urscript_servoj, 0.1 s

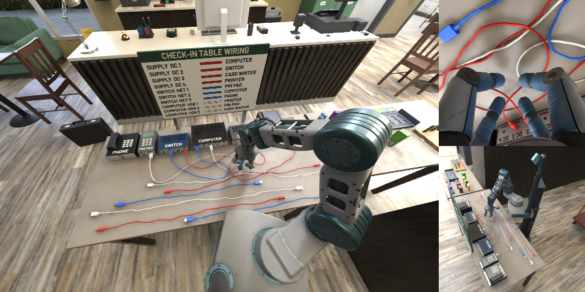R joints 45 -102 21 115 11 38 11, 425 166 61, 17 -1 -99, 76 63 12, 37, tips 0 -28 157, 28 0 157, 0 28 157, -28 0 157. Torso joints 579. Base. Head 16 54. Camera 10 183 721, 57 16 -81, 27 -96 0
servoj([0.7872, -1.7819, 0.3752, 2.0097, 0.1926, 0.6644, 0.1833])
rq_move(196)
set_thumb([0.000, -0.028, 0.157])
set_index([0.028, 0.000, 0.157])
set_middle([0.000, 0.028, 0.157])
set_ring([-0.028, 0.000, 0.157])
set_torso([0.579])
set_base([0.000, 0.000, 0.0000])
set_head([0.2786, 0.9413])

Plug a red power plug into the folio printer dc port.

servoj([0.8927, -1.7272, 0.3445, 2.0524, 0.1645, 0.6686, 0.1995])
rq_move(197)
set_thumb([0.000, -0.029, 0.157])
set_index([0.028, 0.000, 0.158])
set_base([0.000, 0.000, -0.0003])
